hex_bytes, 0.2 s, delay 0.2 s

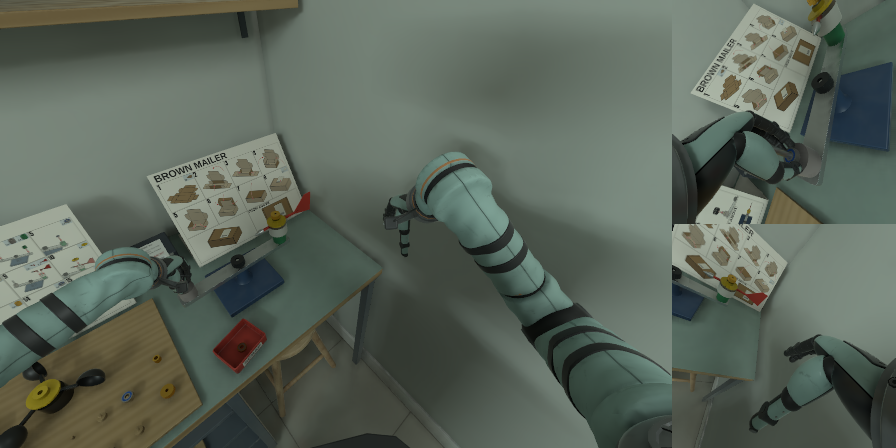R 124 383 384, 0 100 -1, -18 1 98, 81, tips 13 -10 103, 18 89 104, 3 90 105. L -364 556 379, -4 100 1, 13 1 -99, 18, tips 13 -22 104, 20 -52 105, 5 -53 106. Base. Camera 685, 1 68 73, 100 -1 0

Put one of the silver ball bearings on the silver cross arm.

8008008008008008000008008008008008008008008008007F27FC65F800800800AC17FF8137FF8007D78008007C37FF800800800
